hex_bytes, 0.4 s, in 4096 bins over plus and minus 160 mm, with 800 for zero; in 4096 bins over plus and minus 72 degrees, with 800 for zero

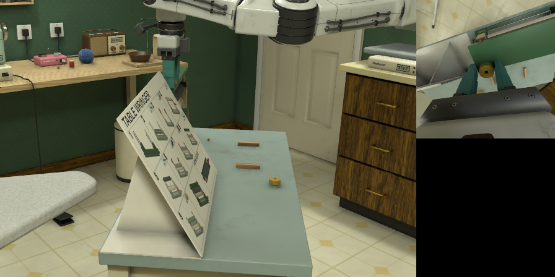R -89 292 1313, 0 100 0, 19 0 98, 37. Base. Camera 517, 1 32 95, 100 -2 0

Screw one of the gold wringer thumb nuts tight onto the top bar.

8028028037FD8053699BF800800800
